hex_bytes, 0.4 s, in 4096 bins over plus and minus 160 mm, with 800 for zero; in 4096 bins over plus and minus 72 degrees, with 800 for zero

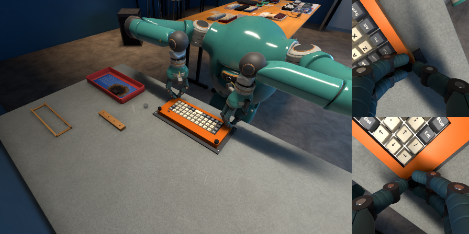R 11 457 623, -1 100 0, -99 -1 -16, 4, tips 0 -11 146, 12 10 146, -12 10 147. L 223 457 450, 0 100 0, 96 0 29, 5, tips 0 11 145, 12 -10 146, -12 -11 147. Base. Camera 501, 1 69 72, 100 -1 0

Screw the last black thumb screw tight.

8128057FF7F47FEB9AFFF8008008008008008008008008007E57FA8008047FDB98FFF800800800800800800800800800800800800
